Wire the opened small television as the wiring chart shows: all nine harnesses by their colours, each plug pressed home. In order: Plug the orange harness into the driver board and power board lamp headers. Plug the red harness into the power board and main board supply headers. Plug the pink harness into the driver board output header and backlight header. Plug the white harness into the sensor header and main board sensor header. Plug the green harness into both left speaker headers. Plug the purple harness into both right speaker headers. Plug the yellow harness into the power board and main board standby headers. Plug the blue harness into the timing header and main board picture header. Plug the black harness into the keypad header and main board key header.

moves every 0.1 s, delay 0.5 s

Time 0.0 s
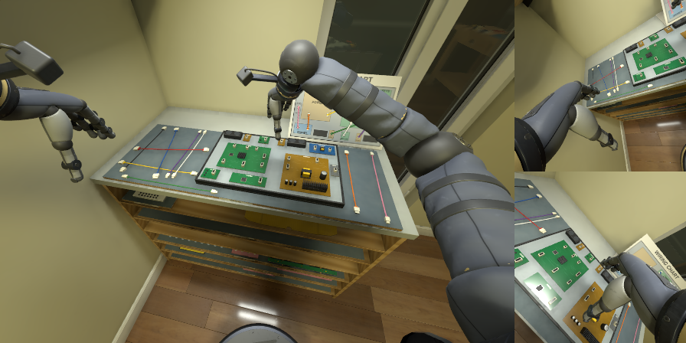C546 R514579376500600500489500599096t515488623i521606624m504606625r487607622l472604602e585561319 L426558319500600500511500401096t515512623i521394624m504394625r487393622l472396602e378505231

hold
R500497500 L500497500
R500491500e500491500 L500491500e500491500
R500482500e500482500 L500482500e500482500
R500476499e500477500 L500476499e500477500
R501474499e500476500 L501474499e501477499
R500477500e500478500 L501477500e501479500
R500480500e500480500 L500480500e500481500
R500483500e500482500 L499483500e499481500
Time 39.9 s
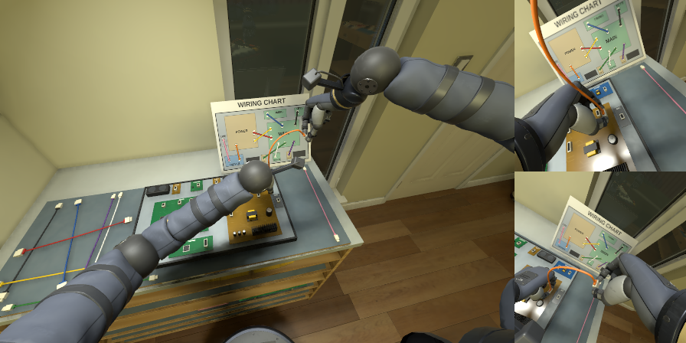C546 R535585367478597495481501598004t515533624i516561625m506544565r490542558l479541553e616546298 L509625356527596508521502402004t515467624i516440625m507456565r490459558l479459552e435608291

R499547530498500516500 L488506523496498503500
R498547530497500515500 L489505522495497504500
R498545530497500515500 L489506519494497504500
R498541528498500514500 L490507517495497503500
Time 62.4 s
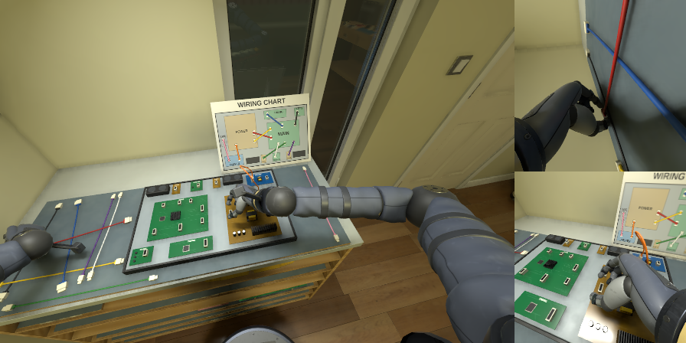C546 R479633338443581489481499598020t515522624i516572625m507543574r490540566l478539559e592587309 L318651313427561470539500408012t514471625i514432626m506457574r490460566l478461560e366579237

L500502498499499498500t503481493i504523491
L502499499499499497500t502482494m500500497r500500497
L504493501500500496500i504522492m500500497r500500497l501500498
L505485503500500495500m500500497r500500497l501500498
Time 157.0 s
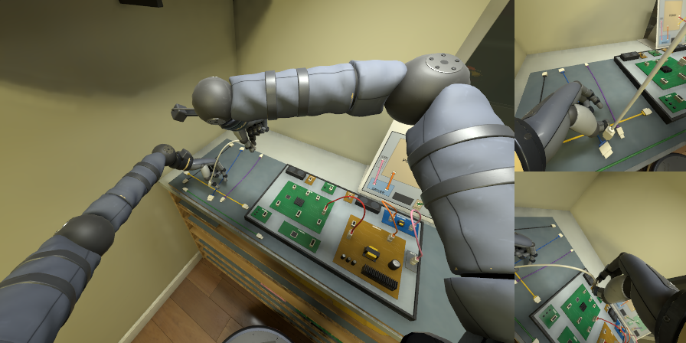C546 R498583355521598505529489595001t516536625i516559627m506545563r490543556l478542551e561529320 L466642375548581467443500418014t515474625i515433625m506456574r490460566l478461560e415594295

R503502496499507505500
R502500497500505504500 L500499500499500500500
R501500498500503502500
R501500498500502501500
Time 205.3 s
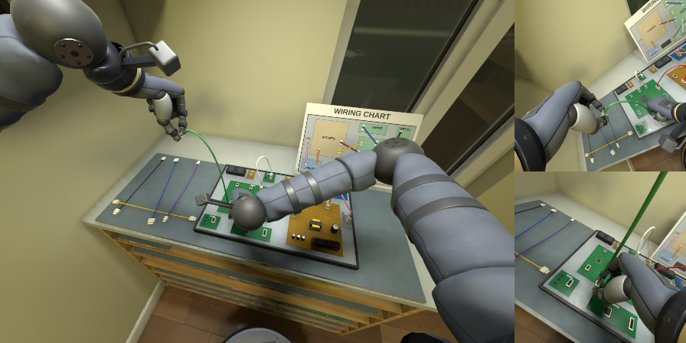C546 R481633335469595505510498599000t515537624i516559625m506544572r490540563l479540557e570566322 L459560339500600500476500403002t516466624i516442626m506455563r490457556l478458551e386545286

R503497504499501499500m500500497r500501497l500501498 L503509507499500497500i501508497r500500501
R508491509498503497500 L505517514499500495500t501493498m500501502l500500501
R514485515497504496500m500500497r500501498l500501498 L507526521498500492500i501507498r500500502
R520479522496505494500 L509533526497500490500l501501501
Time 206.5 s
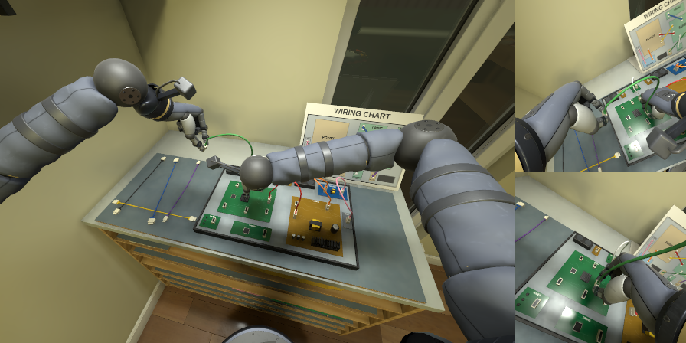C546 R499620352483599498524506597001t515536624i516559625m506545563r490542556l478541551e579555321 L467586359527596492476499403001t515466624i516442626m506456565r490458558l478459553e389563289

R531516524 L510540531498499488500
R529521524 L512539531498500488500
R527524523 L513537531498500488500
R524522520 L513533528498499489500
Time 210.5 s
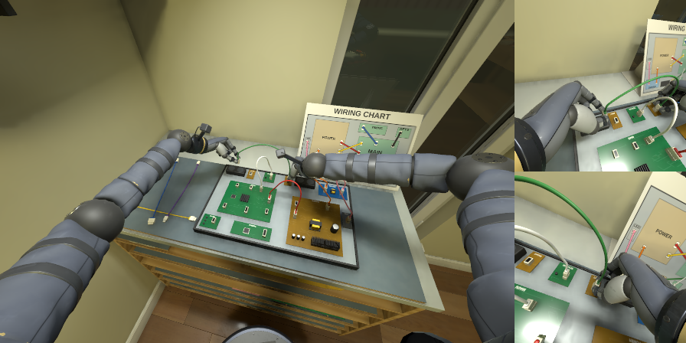C546 R533640379473596509529499596001t516536624i516559625m506545563r490543556l478541551e602566309 L481626392566574484476500403002t516466624i516442626m507456566r490458559l478459553e420588300

R500506501498498500500i504473487
R501506501497497500500
R501506500498498500500
R500506500
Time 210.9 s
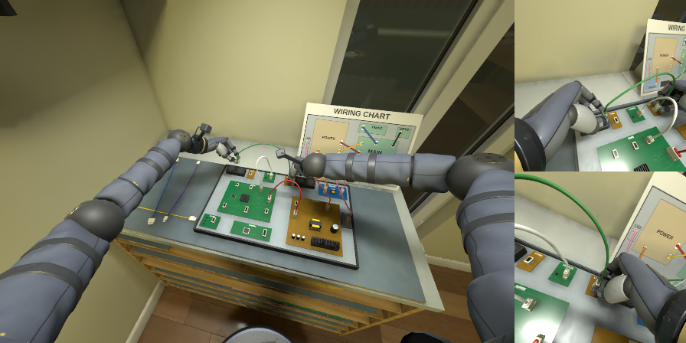C546 R534640379475596514532495595000t516538624i517559625m506545563r490543556l478541551e602567310 L481626392566574484476500403002t516466624i516442626m507456566r490458559l478459553e421588301

hold
Rt504530485i505469484
R500506500501500499500t504533483i506466481
R500507500502500499500i506465481
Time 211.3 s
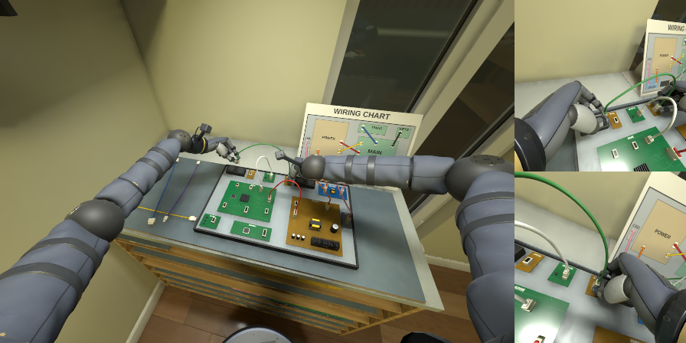C546 R533640380474596512529496596000t516538624i517559625m506545563r490543556l478541551e603567309 L481626392566574484476500403002t516466624i516442626m507456566r490458559l478459553e420588301

R500508501498500500500t504534482
R501509501493500501500
R501509501498500500500e496499503
R501509499504500498500
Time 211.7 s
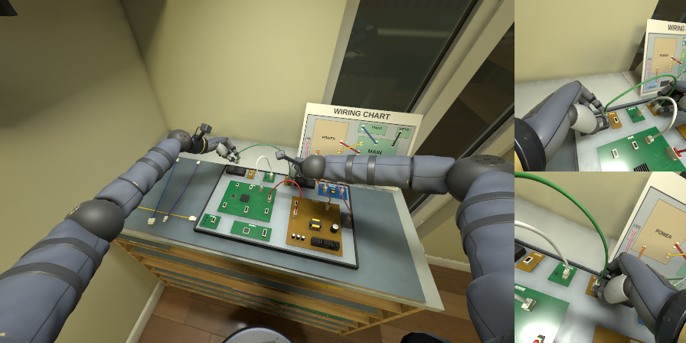C546 R533640380474596512529495596000t516538624i516559625m506545563r490543556l478541551e603567309 L481626392566574484476500403002t516466624i516442626m507456566r490458559l478459553e421588301

R501509500500500499500
R501510502493500501500
R500510501495500501500
R501510500501500499500
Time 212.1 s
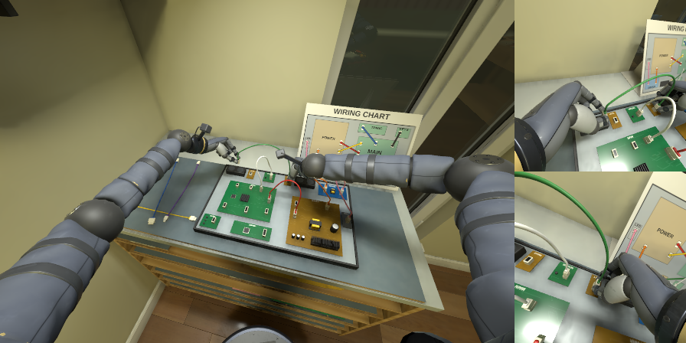C546 R533641380474596512529496596000t516538624i516559625m506545563r490543556l478541551e602566310 L481626392566574484476500403002t516466624i516442626m507456566r490458559l478459553e421588301

hold
hold
hold
R501507500
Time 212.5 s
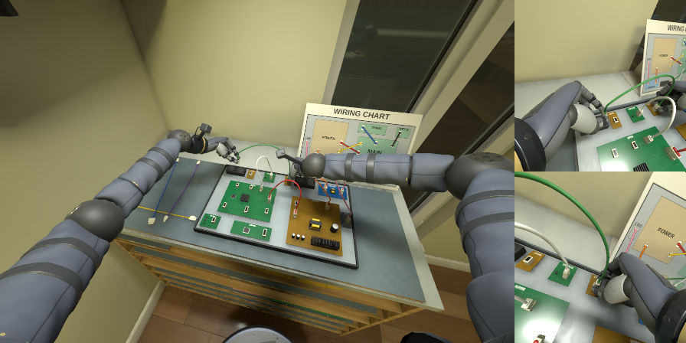C545 R533641380473596509529500596000t516538624i516559625m506545563r490543556l478541551e602566310 L481626392566574484476500403002t516466624i516442626m507456566r490458559l478459553e421588301

Rt502526488i505472487 Lt500494499m500500501r500501500l500500501
R500504500t500509497i501490497 L501501501
R500500499t500499500i500501500 L502502499499500500500
Rt500498500i500502500 L504504496499500501500
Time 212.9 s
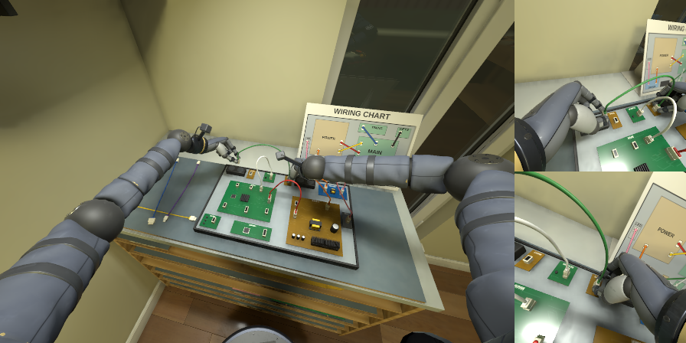C546 R533641380473596511529497596000t516538624i516559625m506545563r490543556l478541551e602566310 L481626392566574484476500403002t516466624i516442626m507456566r490458559l478459553e421588301

R501500500t500497500i500502500 L505504492499500502500
R503495499t500496500i500503500 L506503490498500503500
R506490498t500492500i500506500m500498503r500498503l500500503 L507504488498500504500
R508484497t499493500i499504500m500497505r500499503l500499503 L509505484498500504500
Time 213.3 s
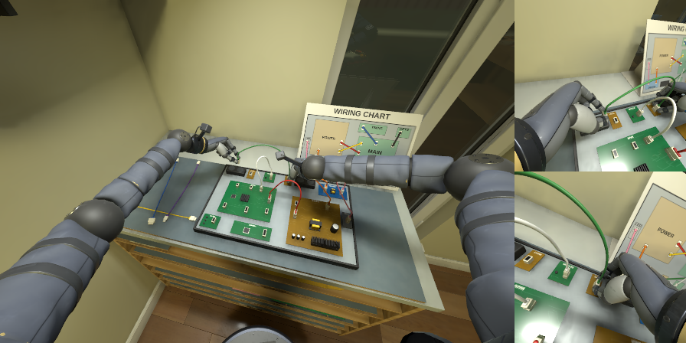C546 R533641379474596510529498596002t516536624i516561626m506545563r490543556l478541551e602566309 L481627391566574483476499403002t515466625i516442626m507456566r490459559l478459554e420588300

R510480497500500501500t499496500i499501500m500500506r500498506l501498506 L512507479498500504500
R511481499500499502500m500500506r500499504 L515508474497500504500e486501493
R512486501500498504500m500500504l500500503 L517510472497500505500t500492498i501508498
R513495502500497505500m500499503r500500502l500500502e513493490 L516511476498500504500t501491497i502509497m500500499r500499499l501500499
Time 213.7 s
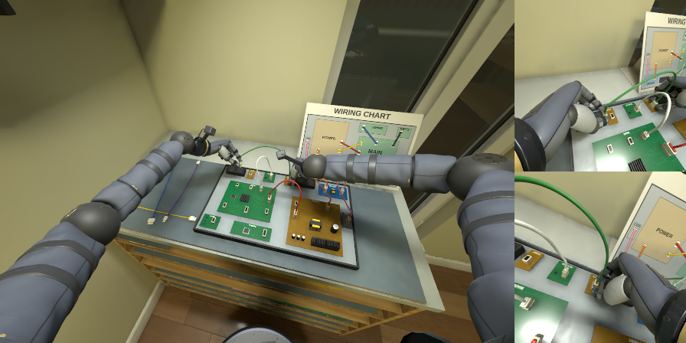C546 R535639378474596510529498596010t516530624i516566626m506543565r490542558l478541553e604565308 L484629387562576482476496403002t515466625i516442626m507456566r490459559l478459554e418589299

R514502503500496505500m500500502r500500502 L514512481498500503500t501490497i502510497m500499498r500499498
R512505503500497504500r500500502 L509509488498500503500t501491497i501509497r500499498l500499498
R509506501500498503500m500501501r500500502l501500501 L506505494t501494498i501507498m500500499l500499499
Rm500501501 L503502498499501501500m500501501r500500501
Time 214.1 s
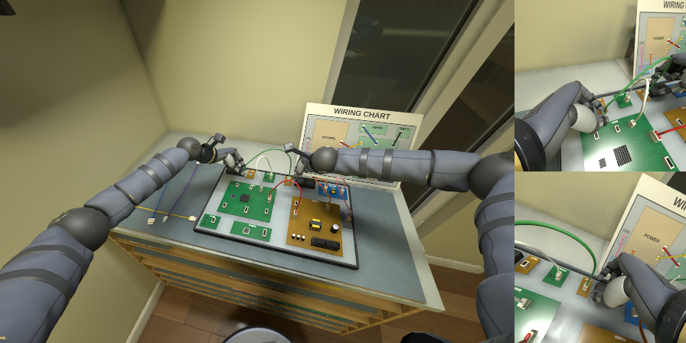C546 R539632378471595510528499596012t515527624i515566626m507543571r490541563l479539557e609562305 L490632377557579479477491403002t515466624i516442626m507456566r490459559l478459554e413590296

Rm500501501r500499501 Ll501501501
L499500500500500500500
hold
R500500500
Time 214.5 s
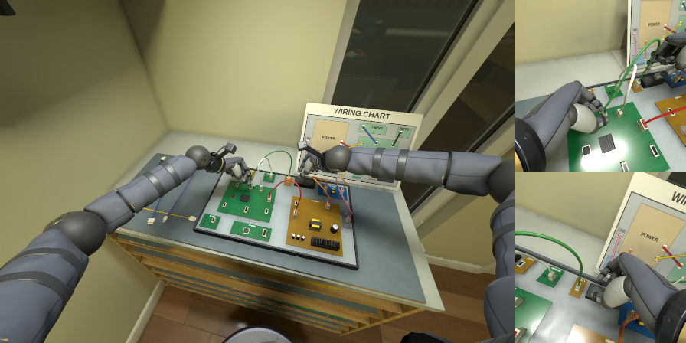C546 R544633379465593508523500597012t515527624i515566626m507543573r490541565l479539559e613561301 L494636371554581478478488403002t515466624i516442626m507455565r490458557l478459552e412591295

hold
hold
L500505499t501493498m500500501l500500501
L500509499
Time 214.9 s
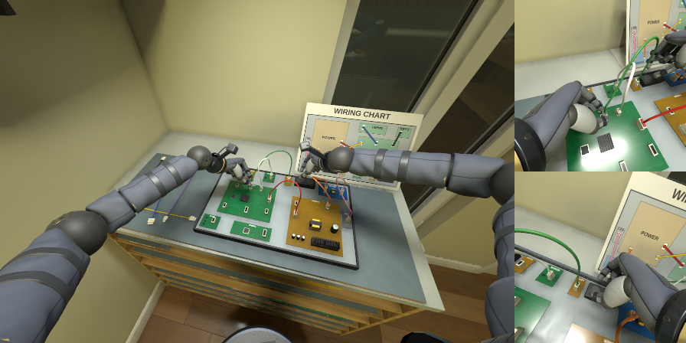C546 R544633379464593508523500597012t515527624i515566626m507543574r490540566l479539559e613561301 L494636371554581477477488403002t515466624i516442626m507456566r490458559l479460553e412591295

L500508499
L501504500
L503504500500499501500t501491498i501508498m500500499l500500499
L504504501501498501500t501490497i501509497m500499498r500500499l500499499
L504504501502497498500t501488497i501510497r500500498l500499498
L503505500503497495500t500487496i501511496m500499498r500499498
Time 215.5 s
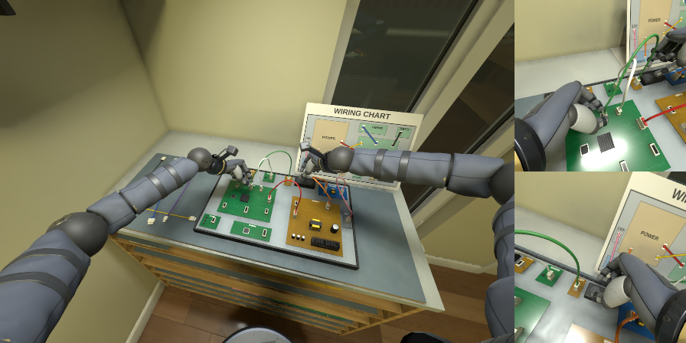C546 R544633379464593508523500597012t515527624i515566626m507543574r490540566l479539559e613561301 L494638371554581477477488403002t516466624i516442626m507456567r490458559l479460554e413592295

L501505500504501493500i502513496m500500498r500499498
L498505499505505492500t498486495i502514495l500500499
L496505499505504490500
L495505498505500491500
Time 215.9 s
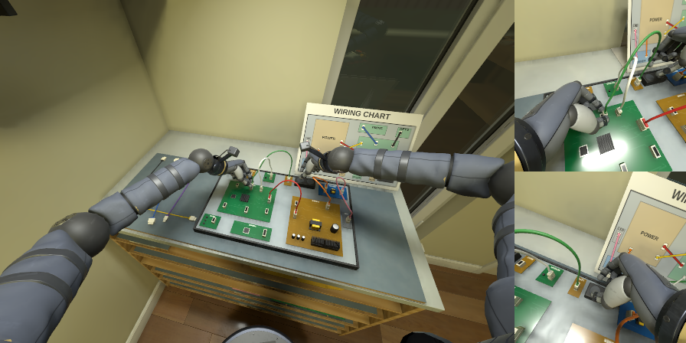C546 R544633379464593508523500597012t515527624i515566626m507543574r490540566l479539559e613561301 L495638372554581479479489403002t517466624i516443626m507455565r490458558l478459553e413593295

L495505498505498495500i502513495
L497504497504499500500
L499504498502501508500
L502503499501502514500
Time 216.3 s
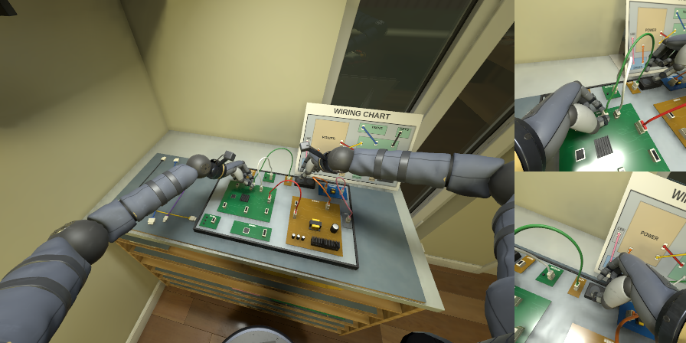C546 R544633379464593508523500597012t515527624i515566626m507543574r490540566l479539559e613561301 L495639372564575483476499403001t518466624i516443626m507455563r490457556l478459551e412598291

L504503500500501516500
L505503500500499517500
L504504500501498517500e507486513
L503504499502499516500
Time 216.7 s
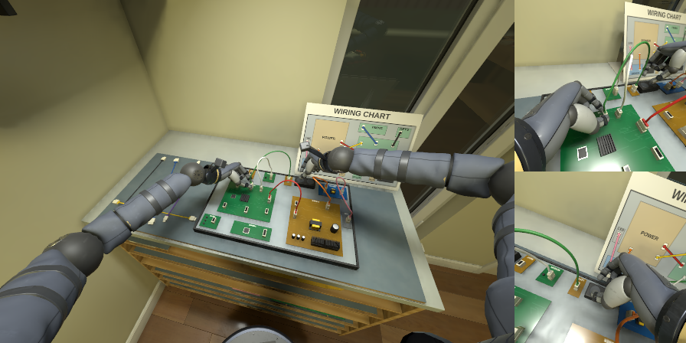C546 R544633379464593508523500597012t515527624i515566626m507543574r490540566l479539559e613561302 L494639371564576488476505403001t517465624i516443626m507455563r490457556l478459551e409599289

L502505500502500515500
L501505500502500514500
L499505500502500509500
hold
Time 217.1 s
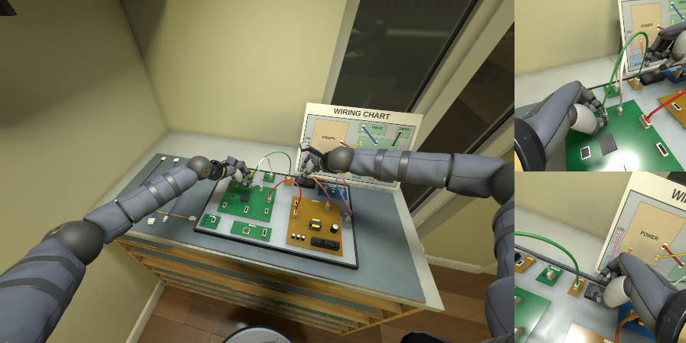C546 R544633379464593509523500597012t515527624i515566626m507543574r490540566l479539559e613561302 L494639371548587489476501403001t517466624i516443626m507455563r490457556l478459551e411593294

hold
L497505501498496502500t499482494i503516495
L496505502497495502500t500474489i505524489
L498505501502502500500t501471487i505527487
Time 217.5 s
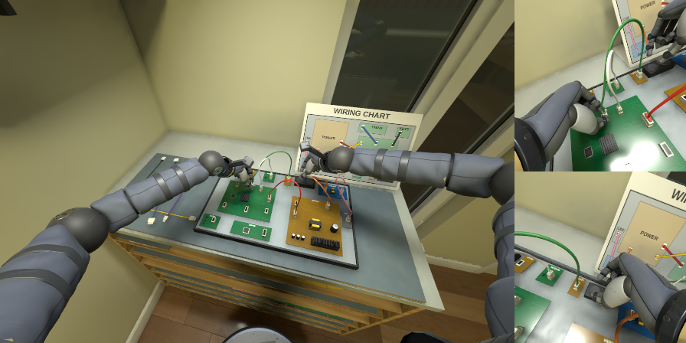C546 R544633379464593508523500597012t515527624i515566626m507543574r490540566l479539559e613561302 L495638371530595493476501403001t517466624i516443626m507455563r490457556l478459551e414589298

L498506500507508499500i505528486
L498507499504504500500i505527487
L499508500498498501500
L499508501496497501500
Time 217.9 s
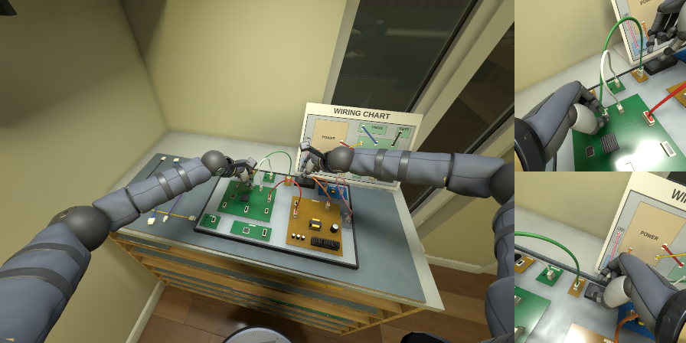C546 R544633379464593508523500597012t515527624i515566626m507543574r490540566l479539559e613561301 L494638371529596493480499402001t515465624i516443626m507455563r490457556l478459551e415589298

L499507500498498501500
L500507500
hold
Lt506472488
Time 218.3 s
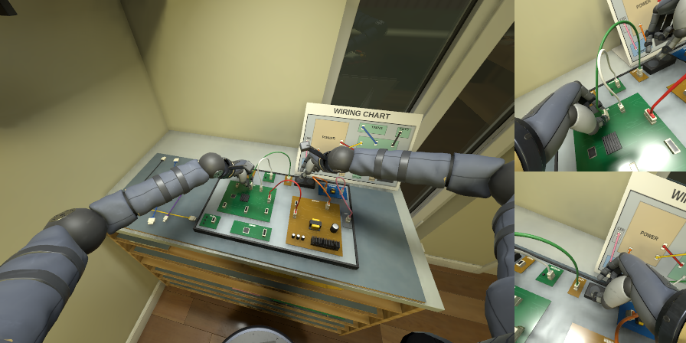C546 R544633379464593509523500597012t515527624i515566626m507543574r490540566l479539559e613561302 L494639372530595497474505403000t514464623i517443626m507455563r490457556l478459551e413590297

hold
hold
L502507498t509468485i505531484
L504508498t509465482i506534481
